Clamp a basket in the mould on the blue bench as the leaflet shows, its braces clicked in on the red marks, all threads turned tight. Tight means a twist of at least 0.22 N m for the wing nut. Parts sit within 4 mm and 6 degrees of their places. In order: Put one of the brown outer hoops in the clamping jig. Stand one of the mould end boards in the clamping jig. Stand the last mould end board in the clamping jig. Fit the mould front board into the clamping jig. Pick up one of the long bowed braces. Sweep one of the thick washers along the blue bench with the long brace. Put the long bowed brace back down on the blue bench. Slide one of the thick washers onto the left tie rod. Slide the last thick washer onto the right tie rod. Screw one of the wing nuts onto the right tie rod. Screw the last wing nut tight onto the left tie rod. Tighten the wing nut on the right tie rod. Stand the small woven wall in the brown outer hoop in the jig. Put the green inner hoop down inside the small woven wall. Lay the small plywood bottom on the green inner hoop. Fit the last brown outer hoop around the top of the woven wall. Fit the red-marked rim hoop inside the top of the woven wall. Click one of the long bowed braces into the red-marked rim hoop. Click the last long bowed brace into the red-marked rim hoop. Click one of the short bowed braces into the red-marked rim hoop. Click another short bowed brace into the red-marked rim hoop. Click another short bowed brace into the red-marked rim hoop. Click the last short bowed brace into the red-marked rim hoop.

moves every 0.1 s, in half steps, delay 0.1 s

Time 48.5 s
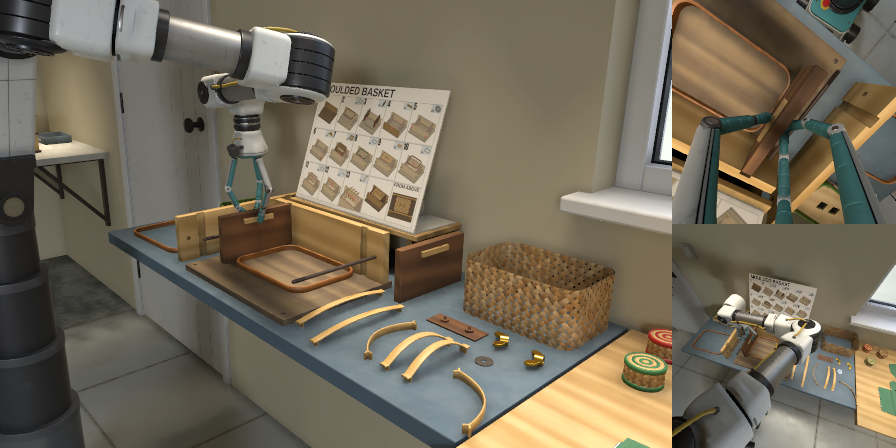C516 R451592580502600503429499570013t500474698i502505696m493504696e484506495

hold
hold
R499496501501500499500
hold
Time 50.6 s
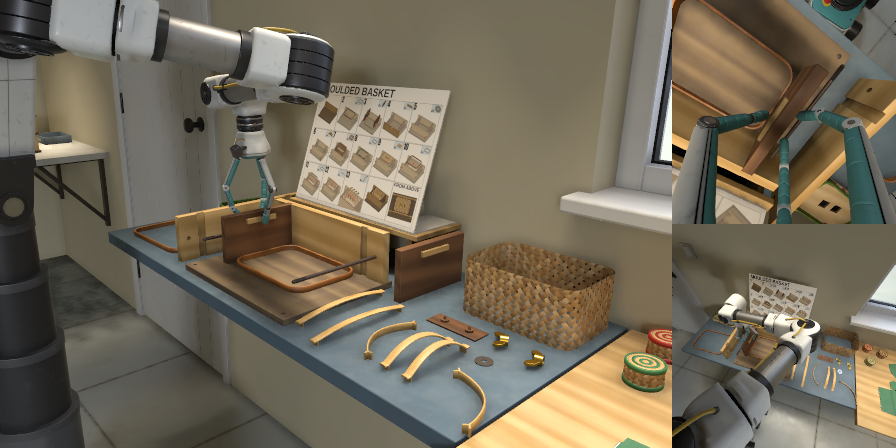C516 R452593581502600503429499571047t500468700i525514699m475515700e484506495

hold
R497466500m501500500
R502436496t500501500i499500500
R522420480
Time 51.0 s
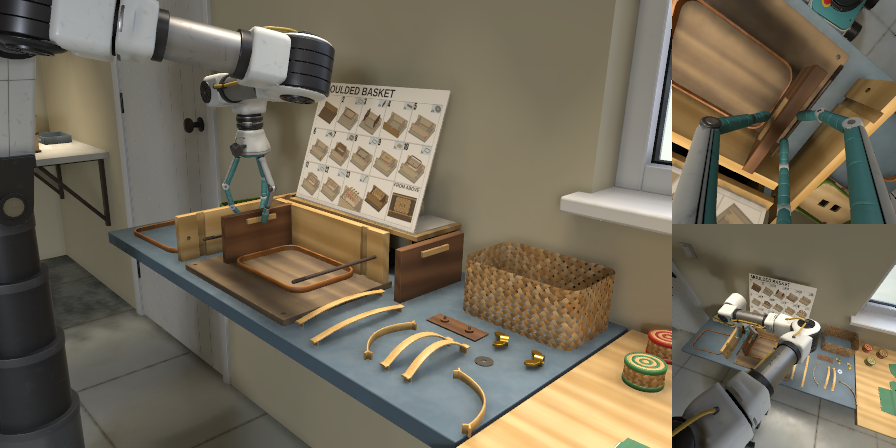C516 R452590581502600503429499571045t500470700i525514699m475514700e484506495

R546430456t500501500
R572446433
R585460418499502501500e530468401
R593474412e526472391
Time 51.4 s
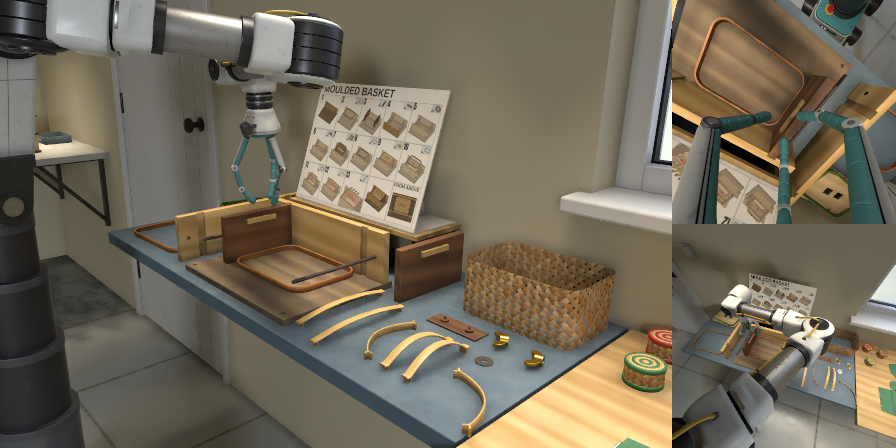C516 R461579574502600503429499571044t500471700i525514699m475514700e488500487

R594484408500502500500
R594498408500502500500
R596506409500504500500
R597516411500504503500
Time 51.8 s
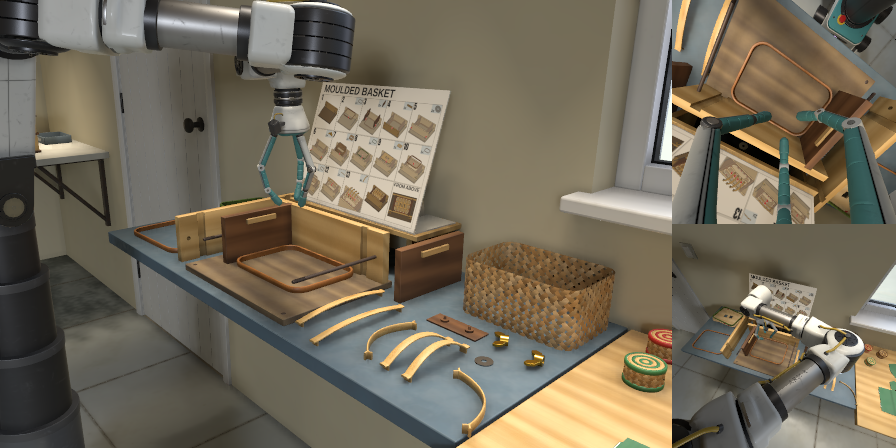C516 R477577558502600504430498571044t500471700i525514699m476514700e492496468

R601520415501504504500
R605516419501504504500e494492412
R611506423503504503500e492490422
R610496425503504503500e491486433
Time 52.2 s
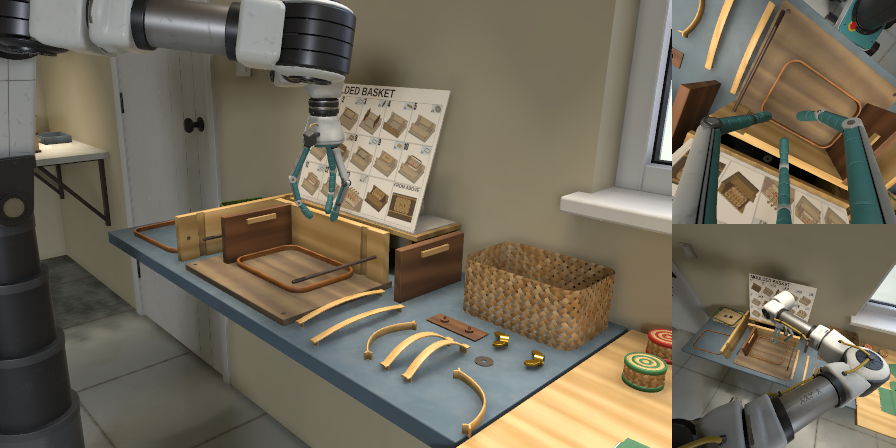C516 R495581544499600504432496573044t500471700i525514699m476514700e492496451

R610490425e491488441
R612486427501504501500e491486451
R612486430501504501500
R616490434501504501500
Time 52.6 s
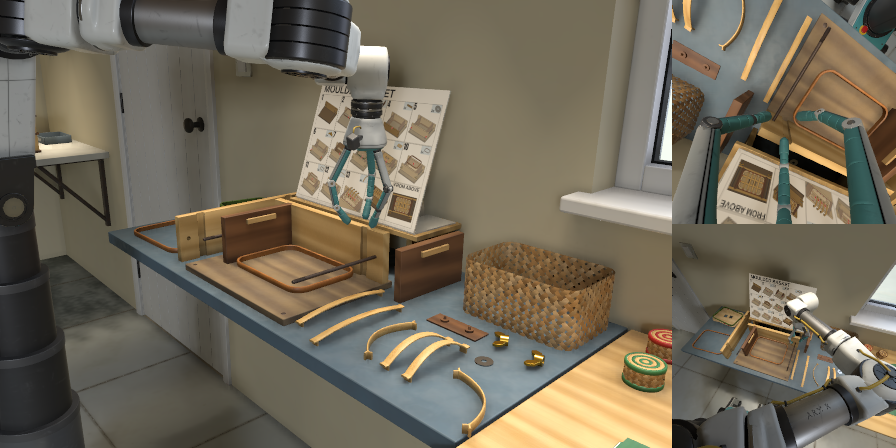C516 R515579531497600506434494574044t500471700i525514699m476514700e490493441

R618496446501502501500
R618508475501502501500
R613520512501502501500
R595528558501502501500
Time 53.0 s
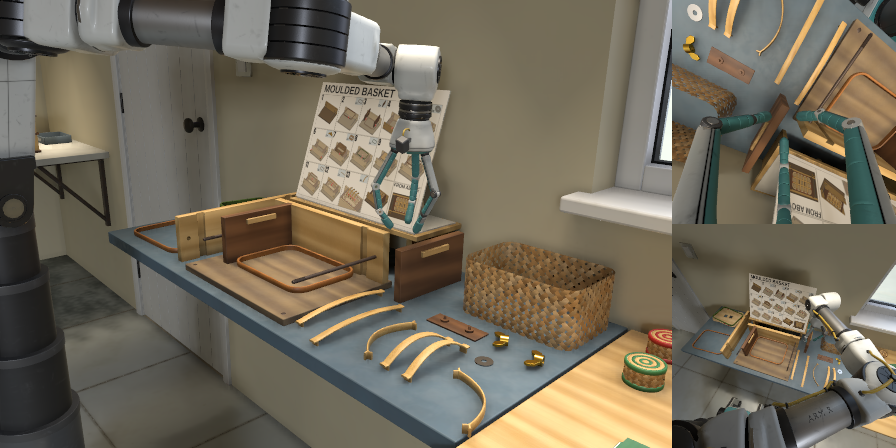C516 R535580523495600507435491575044t500471700i525514699m476514700e490493439

R570530585501502501500e512520634
R537520571
R515508540
hold
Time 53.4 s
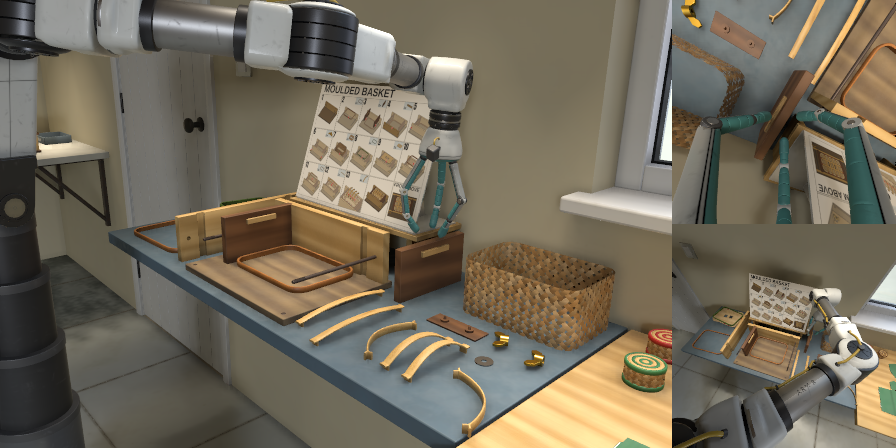C516 R547585535493599507436490576044t500471700i525514699m476514700e492496459

hold
hold
hold
R497520500
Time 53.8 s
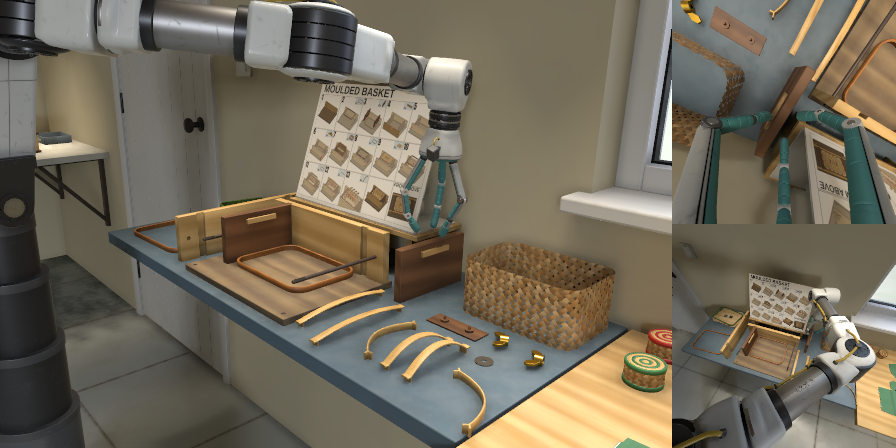C516 R547585536494600508436490576044t500471700i525514699m476514700e492496460

R497542500
R499558501
R499556501
R497538500
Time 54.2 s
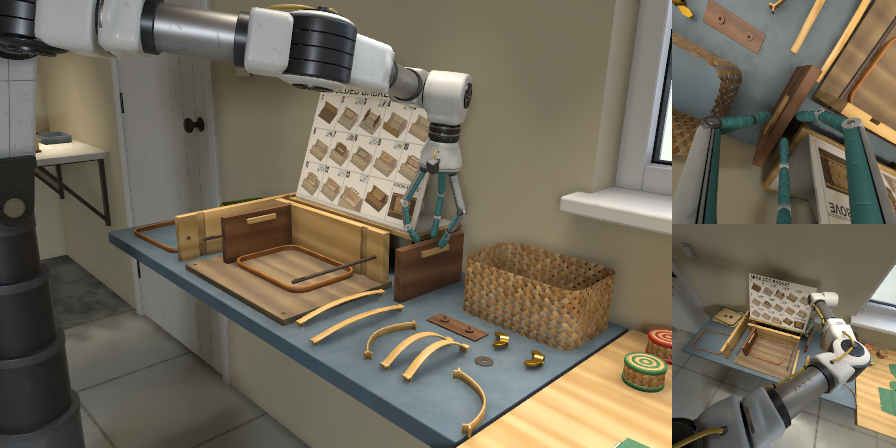C516 R548592536494600508436490576044t500471700i525514699m476514700e492499462

hold
hold
hold
Rt500503500i498499500m503498500
Rt500505500i496498500m504497500
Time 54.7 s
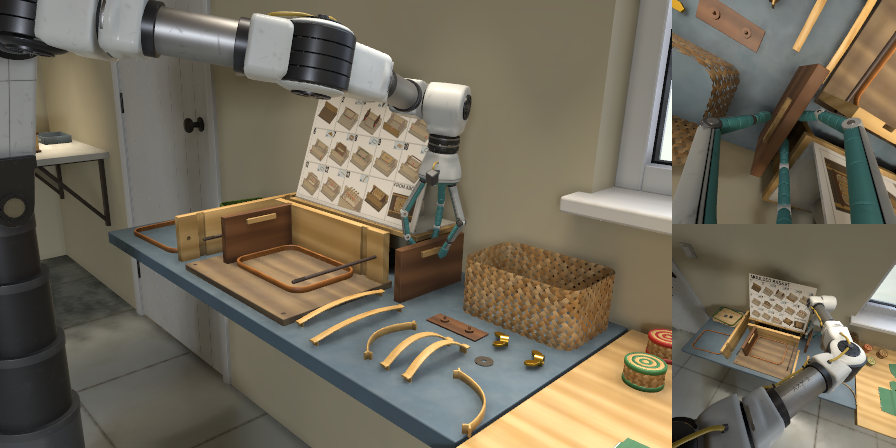C516 R548596536494600508436490576044t500472700i525514699m476514700e491501463

Rt500505500i496498500m504497500
Rt500505500i496498500m504497500
Rt500505500i496498500m505497500
Rt500501500i496497500
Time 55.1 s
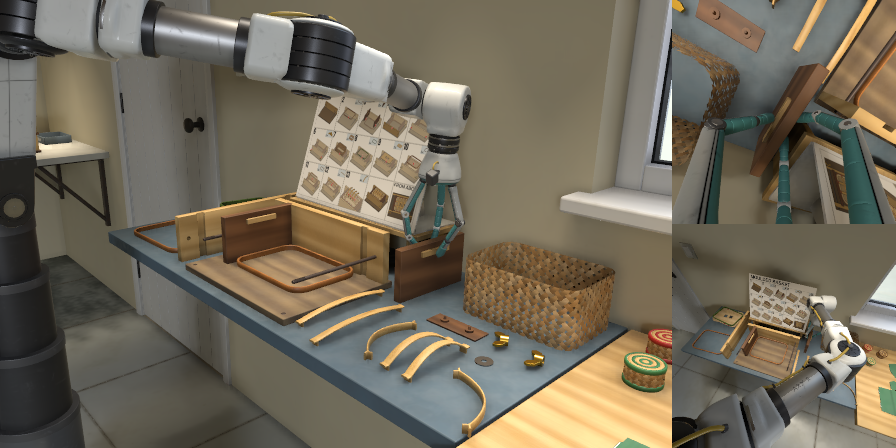C516 R548596536494600508436490576033t500477700i520512699m480512700e491501463

Ri496497500m500499500
Ri496496500
Ri496496500
Ri495496500
Rt500501499i495496499
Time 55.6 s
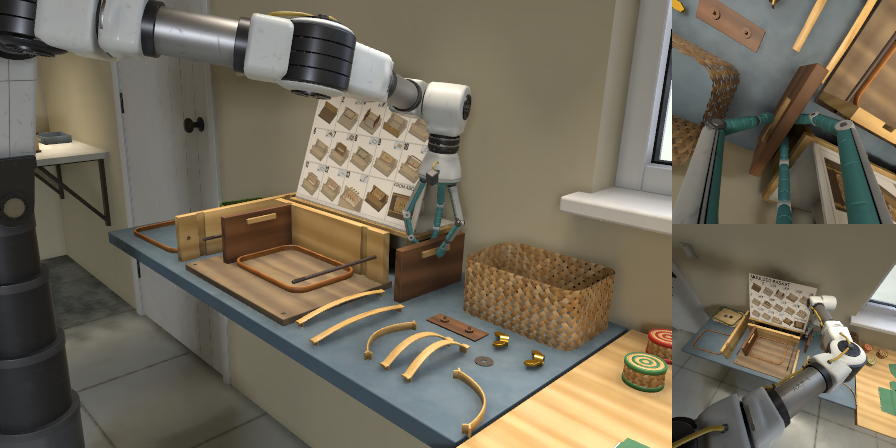C516 R548596536494600508436490576031t500476700i516510700m481511700e491501463

Ri494495499
Rt500502499i498497499m502499499
Rt500515496i485490494m517490494
Rt500528490i472482485m531482486
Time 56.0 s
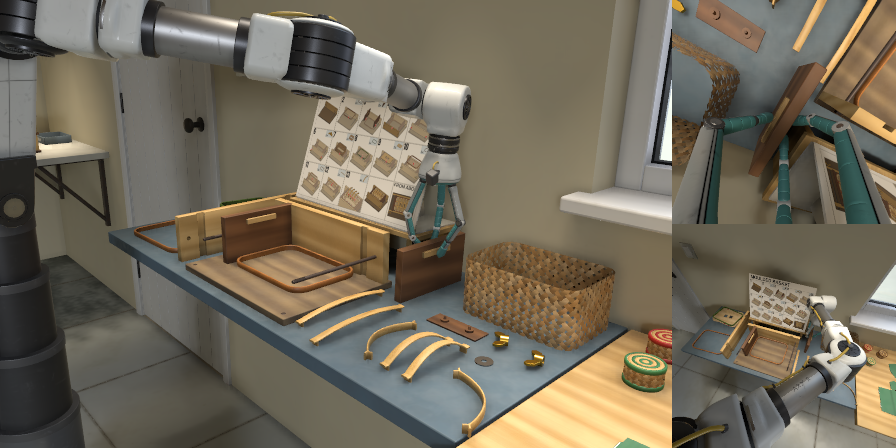C516 R548596536494600508436490576028t500475700i512509700m481511700e491501463

Rt500536486i463475478m537477481
Rt500534487i470476480m529479483
Rt500534487
Rm528479484
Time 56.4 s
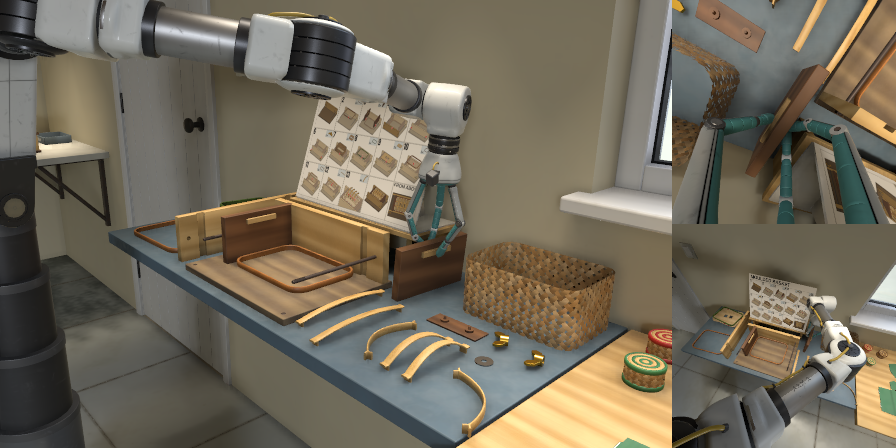C516 R548596536494600508436490576014t500478699i502508696m495508696e491501463

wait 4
R497492500
hold
hold
Ri472475482
R496494498
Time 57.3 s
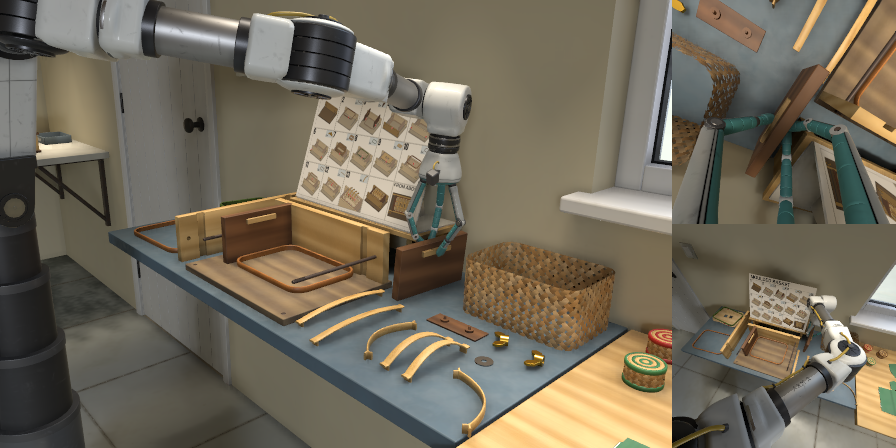C516 R548596536494600508436490576014t500478699i502508696m495508696e491501463

hold
hold
R494466487499506501500
R490434474497516500500
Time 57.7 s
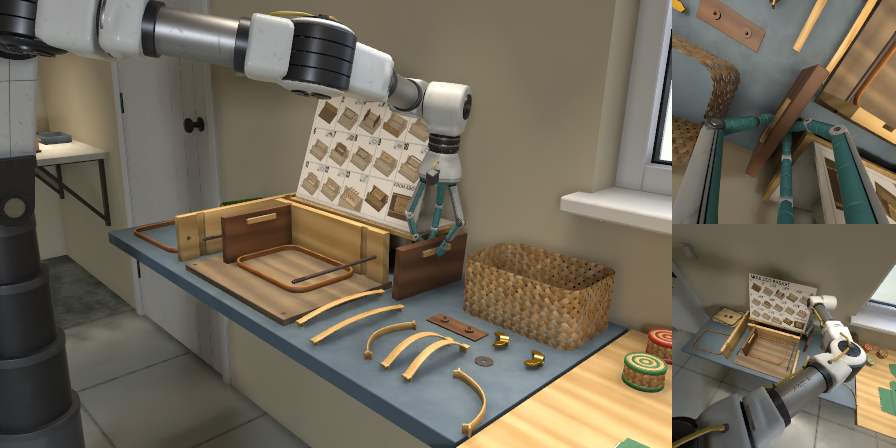C516 R548596536494600508436490576014t500478699i502508696m495508696e491501463

R472402460496540501500
R449390452494562503500e499450415
R426388451494576503500
R411394451493580504500
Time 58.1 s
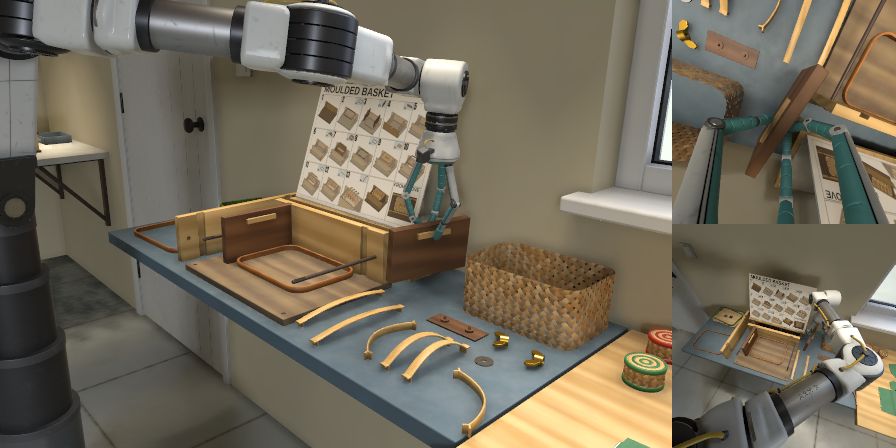C516 R545583530495600507452492587014t500478699i502508696m495508696e492495452

R398404452493580504500
R392410454494582505500
R386418457494584503500
R380422462494588503500i473474482m527478484
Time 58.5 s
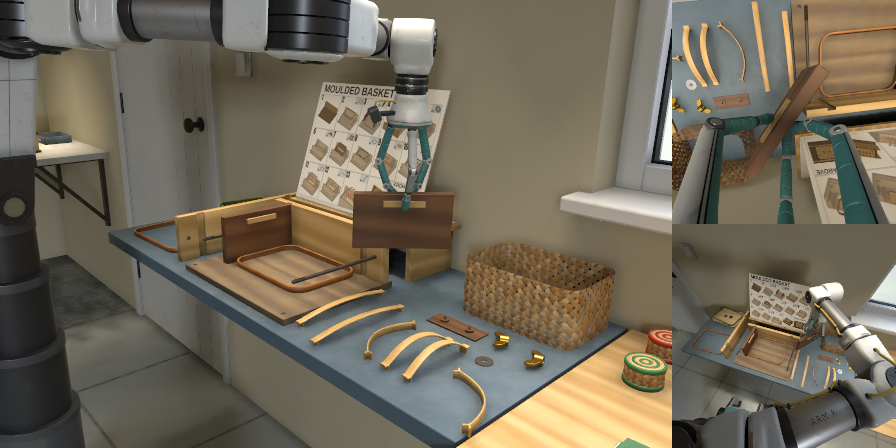C516 R529567522497600505497495600014t500478699i502508696m495508696e489489436

R373428469494594503500
R371436476494600503500
R373446487494608503500e489484470
R380456500494612503500e496486490
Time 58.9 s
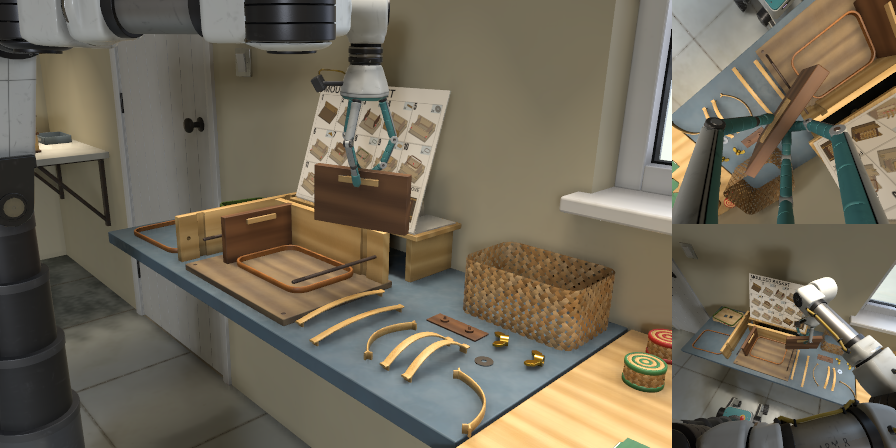C516 R509555516499600504549497587014t500477699i502508696m495508696e485486424

R396472515494616503500e505490509
R415490528496618501500e511496525
R437512538497618500500e514500536
R458532543497618500500e516504542
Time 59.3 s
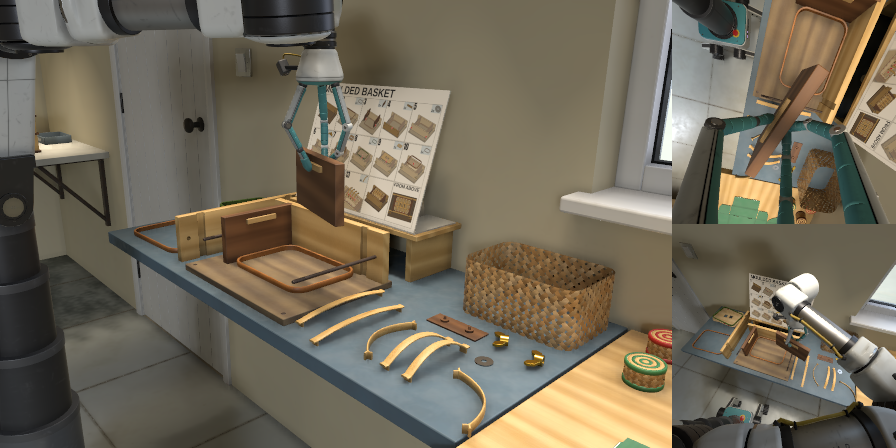C516 R491549517500600501592499538014t500477699i502508696m495508696e486484425

R482558546499618499500
R502574544497612497500
R505560530499580499500
R502532514
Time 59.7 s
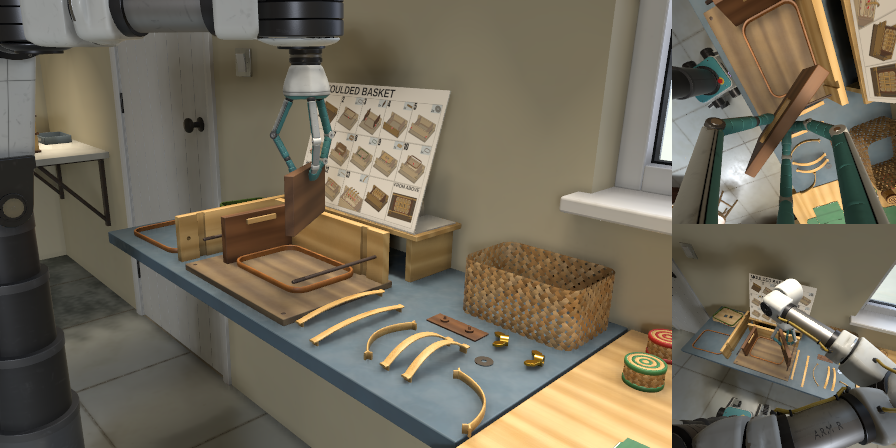C516 R487558524501600499596498471014t500477699i502508696m495508696e489486434

R498506504501514499500t500535487i474473482
hold
hold
hold
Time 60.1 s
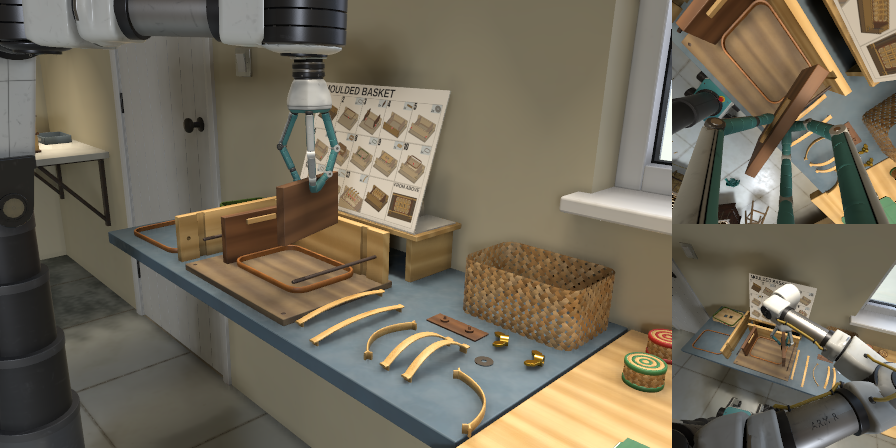C516 R488563526501600498589498454014t500477699i502508696m495508696e489487436

hold
hold
R497496500
R497498500
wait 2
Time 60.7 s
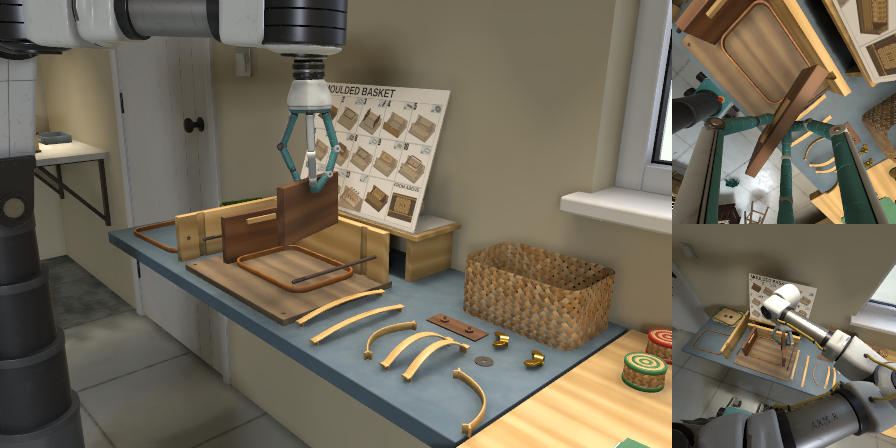C516 R488563526501600498589498454014t500477699i502508696m495508696e489487436

hold
R512540505500528497500
R528584507499556496500
R541620504499564496500
R544622501499550496500e501538513
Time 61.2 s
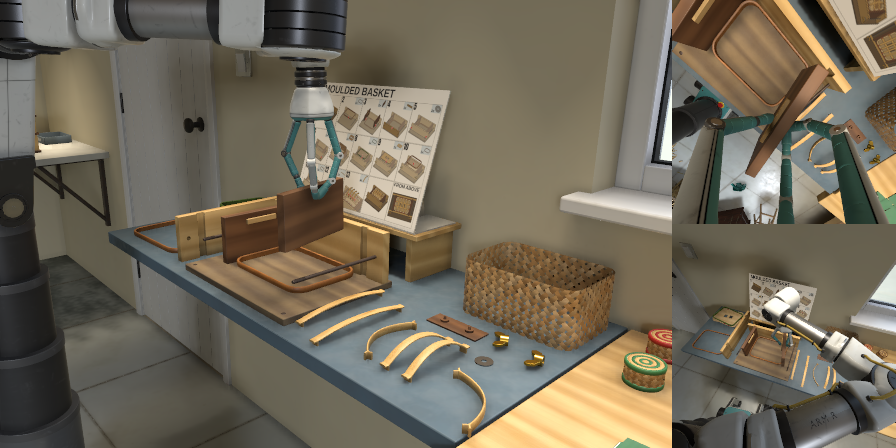C516 R490569527502600498582497442014t500477699i502508696m495508696e490490437

R530584497500528497500t500535486i475472482
R513542496
R501508499501504499500
hold
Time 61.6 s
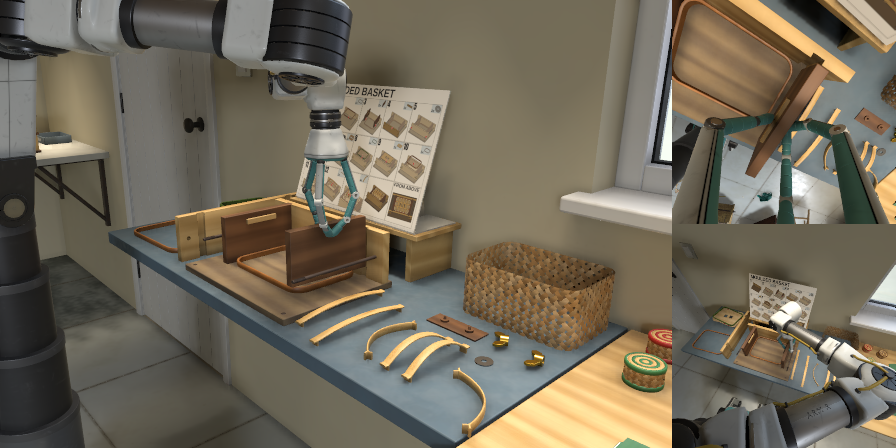C516 R496585527503600497567496425014t500477699i502508696m495508696e490495439

hold
R499514501503496500500
R500528503504494502500
R500534503
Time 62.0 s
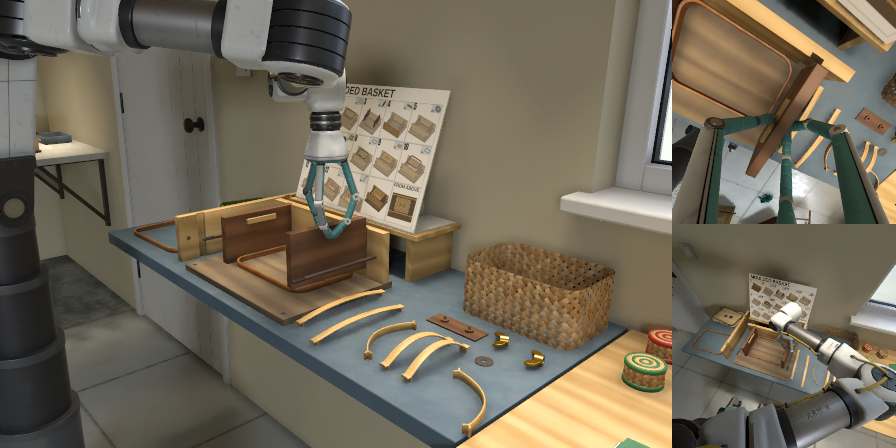C516 R496586527503600497566496425014t500477699i502508696m495508696e490495439

R498526504
R495514507
R495506507
R498500507
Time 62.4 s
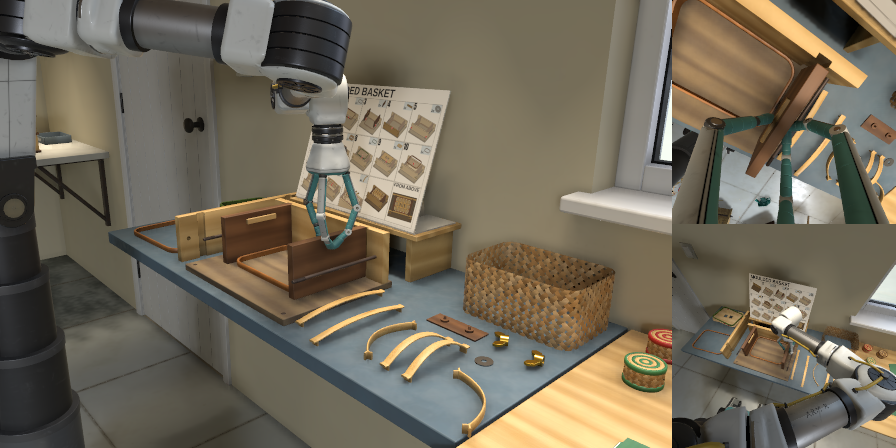C516 R496592528502600499568498427014t500477699i502508696m495508696e490497439

R503498506
R504498507
R507496507
R508496509
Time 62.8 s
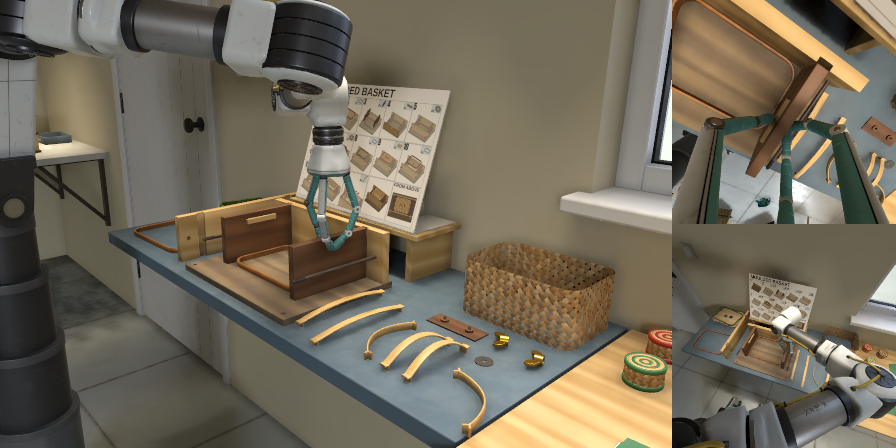C516 R497593529502600499568498427014t500477699i502508696m495508696e490498441

R508496509i475471482m526478484
hold
hold
hold
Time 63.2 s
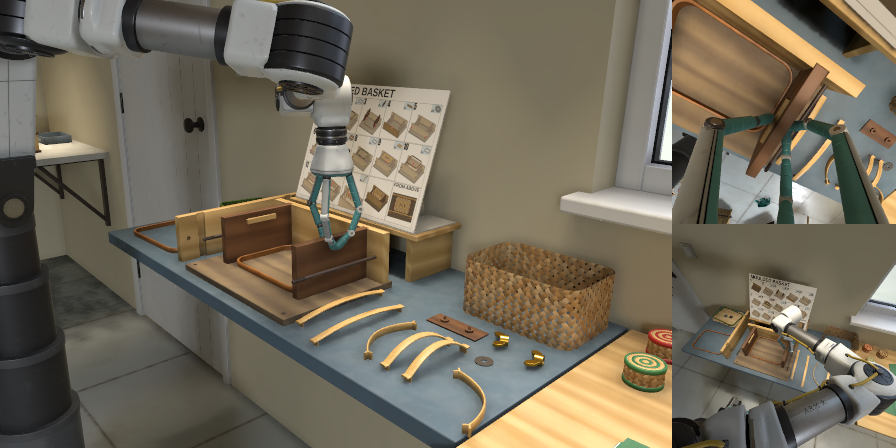C516 R498593530502600498568498427014t500477699i502508696m495508696e490498442

R500498503t500518494i486486492m514488493
Rt500501500i500500501m501500500
R500498503500500500500t500499500i501501500m499501500
Rt500499500i502501500m499501500
Rt500499499m499500499
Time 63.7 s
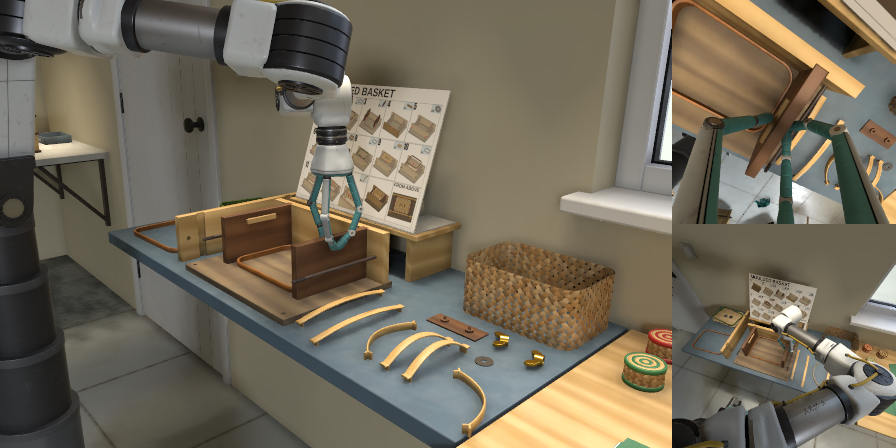C516 R498593530502600499568498427018t500475699i503509697m493509696e490498442

Rt500498500i502500500m499500500
Rt500491500i515505501m486506501
Ri523507502m483506503
Rt500495501i518505502
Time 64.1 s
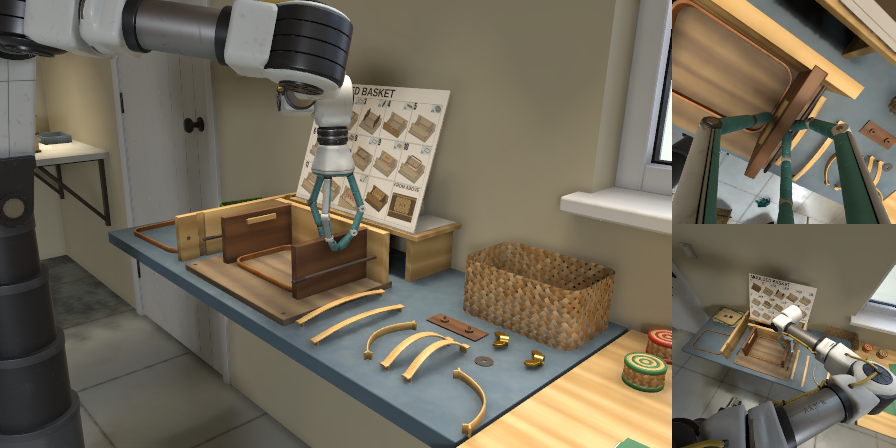C516 R499593530502600499568498427025t500471699i508511697m489510696e490498442

Rt500501501i508502501m494501502
Rt500504501
Rt500504500
Ri500499500
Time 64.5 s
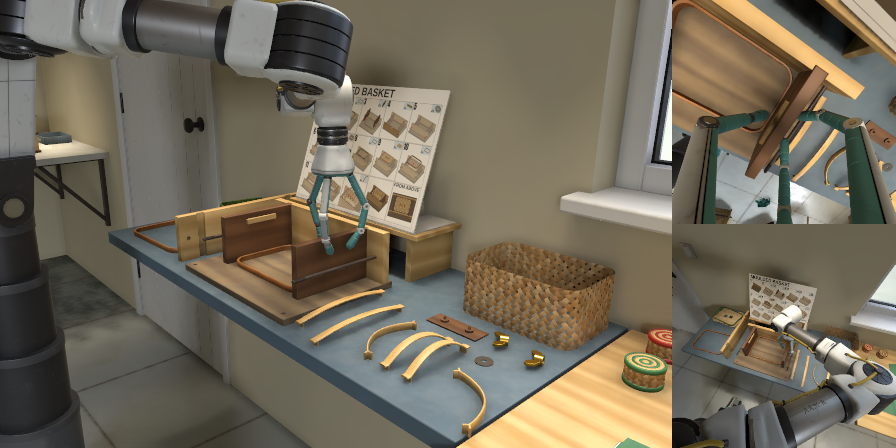C516 R499593530502600499568498427048t500468700i525515699m475515699e490498442

hold
hold
R497466500t500498500i502501500m497501500
R494438503500496500500
R485420516500474500500
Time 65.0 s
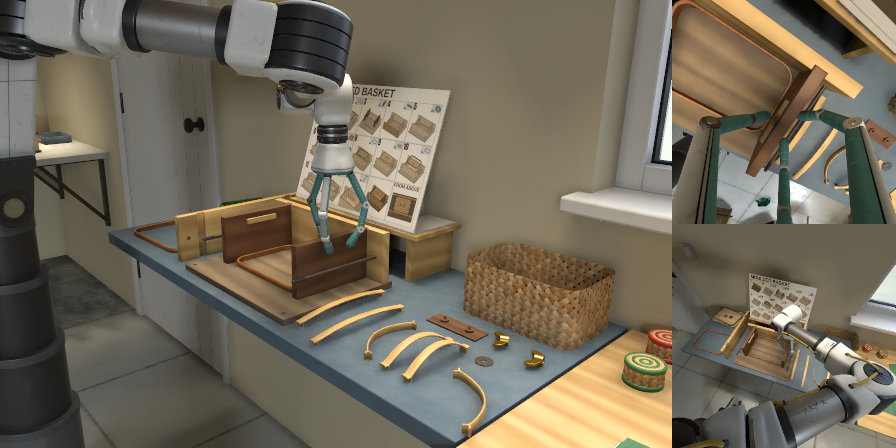C516 R499591530502600499568498427048t500469700i526515699m474515699e490498442

R470426532500446500500e506474519
R454442560499420501500e510478544
R443458580499404501500e512486570
R435472598499396501500e510496593
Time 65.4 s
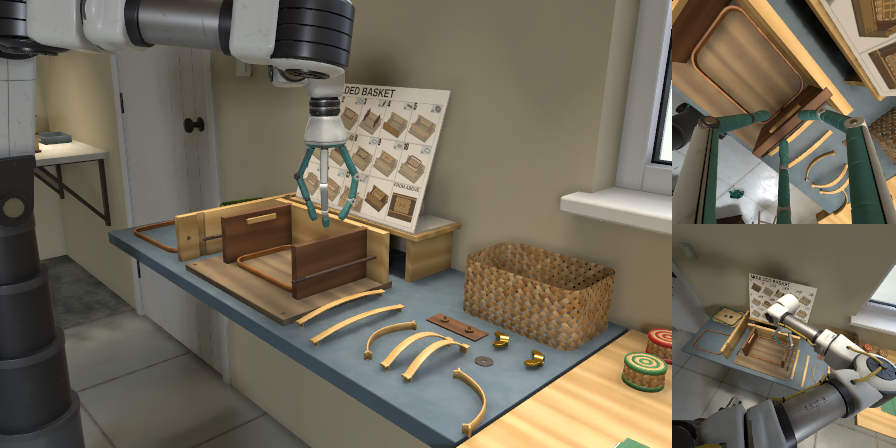C516 R494579537502600499588498452051t500468700i527516699m472516699e491493445

R432482607499392501500e507498604
R429488612499392501500e502498611
R427492614499392501500
R427494614499392501500
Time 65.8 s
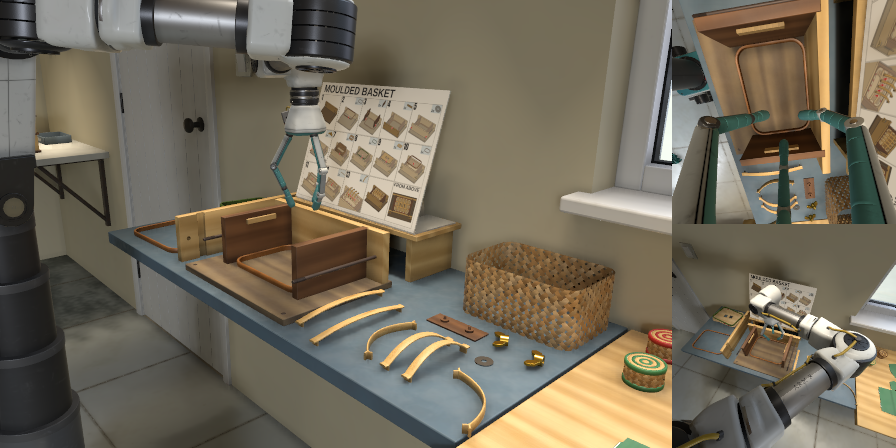C516 R483576555501600499599499514051t500468700i527516699m472516699e492493463

R426496609499392501500
R425498605501392501500e478502608
R424500601501390501500e474496603
R422502596501390501500
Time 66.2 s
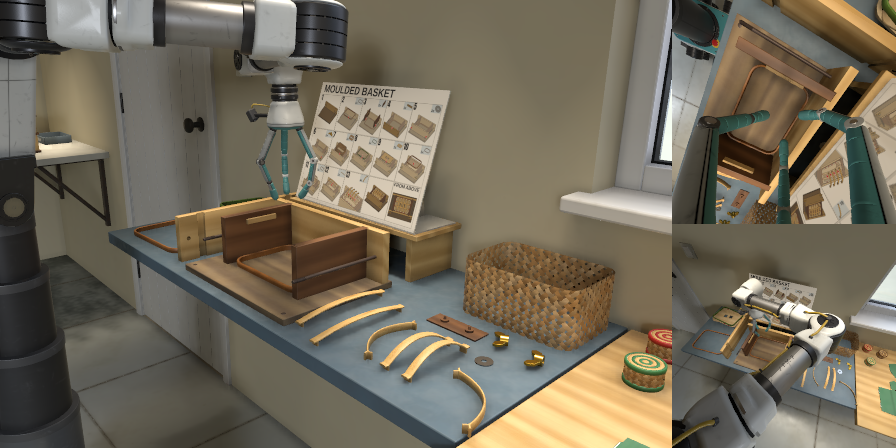C516 R470576574501600499571500570051t500468700i527516699m472516699e490493483

R420504593501390501500
R419508589500392500500
R417514587500392500500
R417520587500390500500e448510595
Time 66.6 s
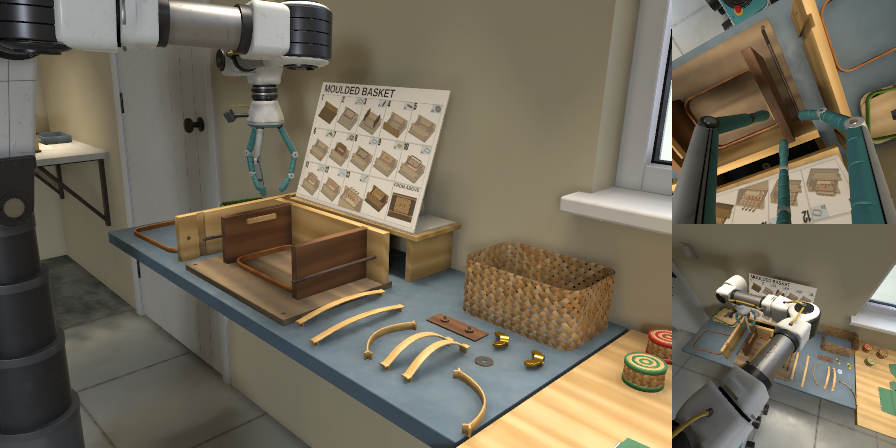C516 R457577590501600499514501599051t500468700i527516699m472516699e484493501

R423524585501396501500e447508588
R446518559501426501500e461508559
R471508531
hold
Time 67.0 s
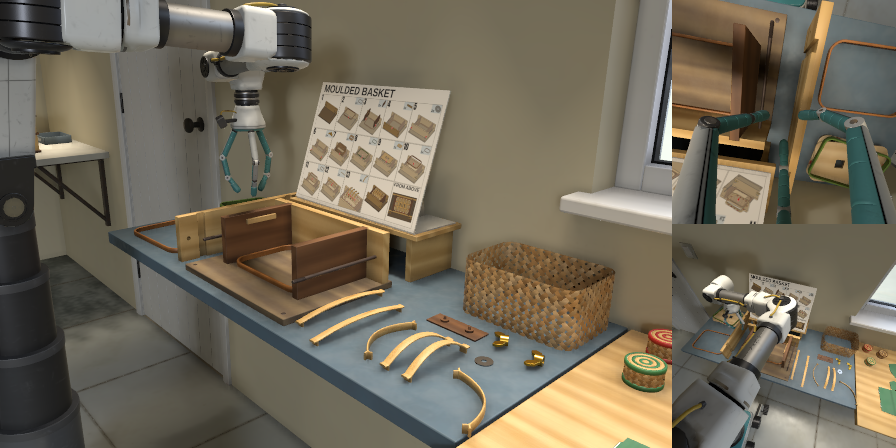C516 R446581603500600499461501592051t500468700i527516699m472516699e475494516

hold
hold
hold
hold
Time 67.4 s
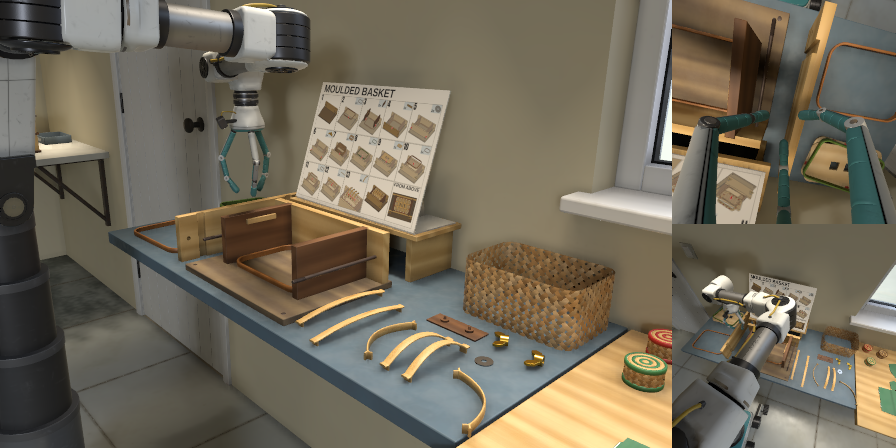C516 R445581603500600500459500591051t500468700i527516699m472516699e475495517

R474514534500464500500
R456528561500434500500
R455528561499436499500
hold
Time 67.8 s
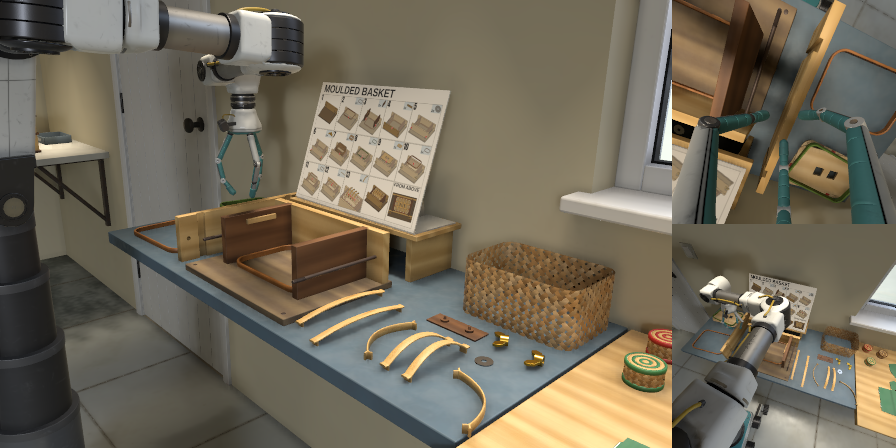C516 R441584609499600500440500580051t500468700i527516699m472516699e471496521

R491502511501488499500
hold
hold
hold
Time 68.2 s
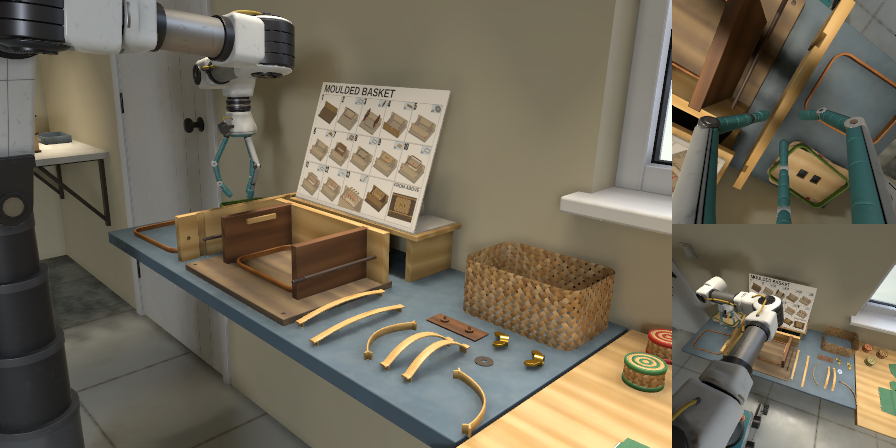C516 R440586612500600500432500573051t500468700i527516699m472516699e467498525

hold
R494520500
R496544498
R496560498
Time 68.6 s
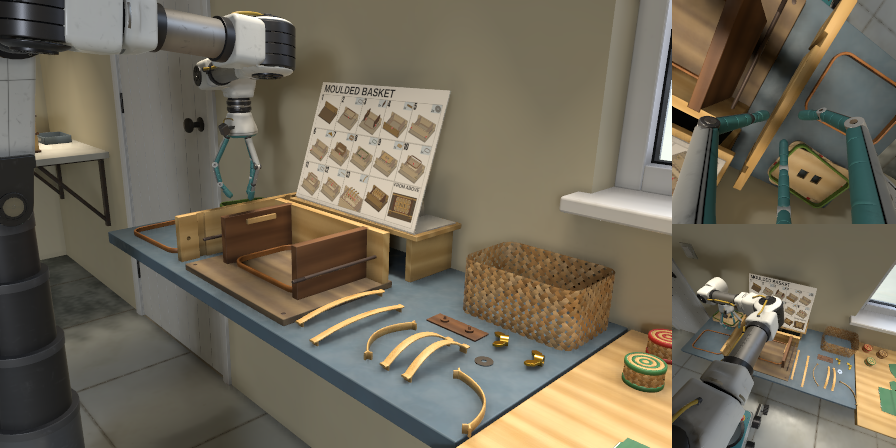C516 R440587612500600500432500573051t500468700i527516699m472516699e468498525

R499558499e491528502
R497538500501498499500
hold
hold
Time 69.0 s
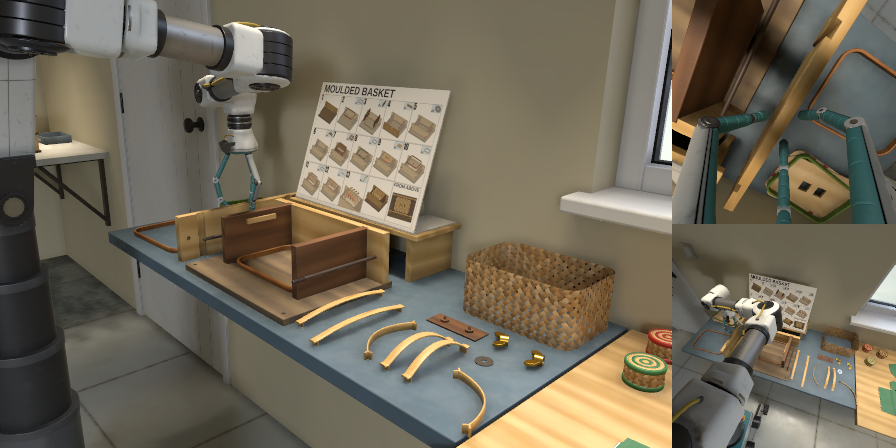C516 R440596612500600500432500573051t500468700i527516699m472516699e466503526

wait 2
Rt500506500i496498500m504498500
hold
Rt500506500m504498500
Rt500506500i496498500m504498500
